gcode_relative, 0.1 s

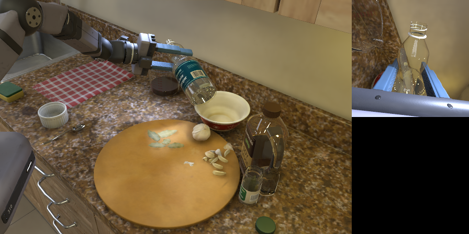R 545 498 178, 95 20 -25, 28 -17 95, 53. Camera 470 -424 655, 4 79 -61, 100 -4 1

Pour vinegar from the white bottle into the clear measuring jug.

G91 G1 X-1.0 Y1.1 Z-5.2 A-2.0 B-0.9 C0.1 S43.0
